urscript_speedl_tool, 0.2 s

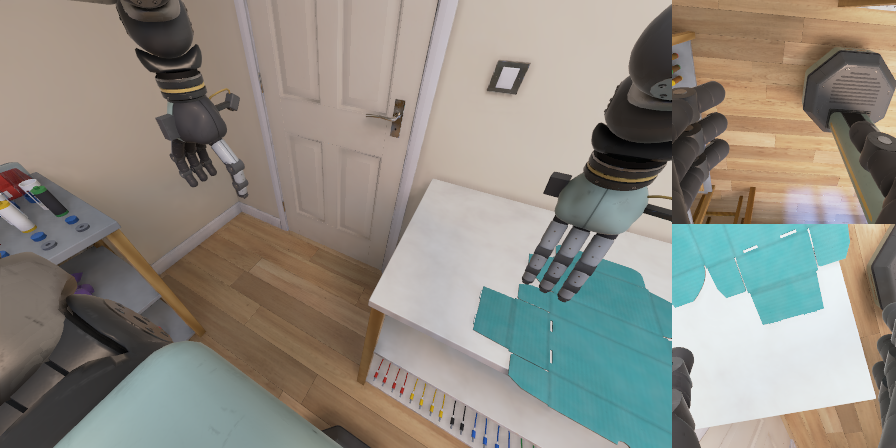R 368 306 256, 23 97 1, -71 17 -68, 126, tips 0 -75 145, 23 74 147, 0 74 147, -23 74 147. L -220 262 395, 0 100 0, 87 0 -49, 87, tips 0 57 146, 23 -48 147, 0 -48 147, -23 -48 147. Base. Head 29 43. Camera 1392, 0 69 72, 100 0 0

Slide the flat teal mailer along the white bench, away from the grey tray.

speedl(in_tool([0.164, 0.005, 0.125, 0.27, 0.01, -1.37]), a=5) # right
rq_move(0) # right
set_thumb([0.000, 0.000, 0.000]) # right
set_index([0.000, 0.000, 0.000]) # right
set_middle([0.000, 0.000, 0.000]) # right
set_ring([0.000, 0.000, 0.000]) # right
speedl(in_tool([0.000, 0.000, 0.000, 0.00, 0.00, 0.00]), a=5) # left
rq_move(111) # left
set_thumb([0.000, -0.025, -0.005]) # left
set_index([0.000, 0.017, 0.000]) # left
set_middle([0.000, 0.017, 0.000]) # left
set_ring([0.000, 0.017, 0.000]) # left
set_base([0.000, 0.000, 0.00])
set_head([0.00, 0.00])
